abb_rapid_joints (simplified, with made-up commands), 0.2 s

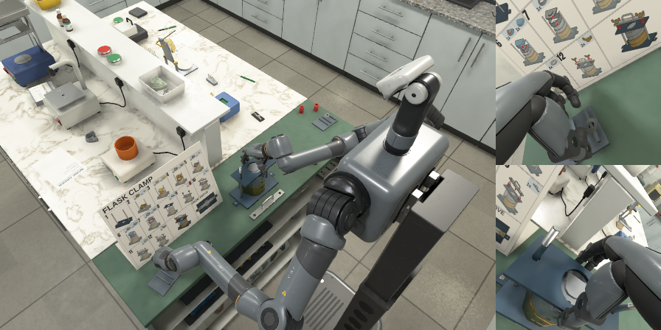R joints 31 18 -63 105 0 -89 71, 497 51 1050, 1 -2 -100, 100 2 1, 77, tips 16 1 124, 28 94 125, 6 95 125, -13 42 56. L joints -20 51 -3 99 34 -40 25, 446 512 944, 0 0 -100, -98 -21 0, 17, tips 17 -23 107, 26 -70 109, 6 -44 75, -13 -40 67. Torso joints 868. Base. Camera -144 700 2180, 46 -44 -78, -69 -72 0
T_ROB_R: MoveAbsJ [31.0,17.7,-62.8,104.6,-0.3,-88.6,70.9], v10, fine, tool0;
T_ROB_R: g_MoveTo 77.4;
T_ROB_R: Set_thumb [16.3,0.6,123.7];
T_ROB_R: Set_index [27.9,94.4,124.7];
T_ROB_R: Set_middle [5.6,94.6,124.6];
T_ROB_R: Set_ring [-13.5,42.1,56.3];
T_ROB_L: MoveAbsJ [-19.9,51.0,-3.2,99.4,33.9,-39.6,24.6], v10, fine, tool0;
T_ROB_L: g_MoveTo 17.2;
T_ROB_L: Set_thumb [17.4,-23.0,107.3];
T_ROB_L: Set_index [26.1,-70.0,108.7];
T_ROB_L: Set_middle [5.6,-43.5,74.9];
T_ROB_L: Set_ring [-13.1,-40.3,66.7];
Set_torso [867.8];
Set_base [0.0,0.0,0.0];

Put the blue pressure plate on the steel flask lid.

T_ROB_R: MoveAbsJ [30.9,17.7,-62.8,104.6,-0.3,-88.6,71.0], v10, fine, tool0;
T_ROB_R: g_MoveTo 82.9;
T_ROB_R: Set_thumb [16.2,-3.5,123.7];
T_ROB_R: Set_index [28.0,98.1,124.7];
T_ROB_R: Set_middle [5.6,98.7,124.6];
T_ROB_R: Set_ring [-13.5,42.0,57.3];
T_ROB_L: g_MoveTo 17.4;
T_ROB_L: Set_thumb [17.4,-22.8,107.4];
T_ROB_L: Set_index [25.9,-69.3,108.6];
T_ROB_L: Set_middle [5.6,-43.5,74.7];
T_ROB_L: Set_ring [-13.1,-40.3,66.3];
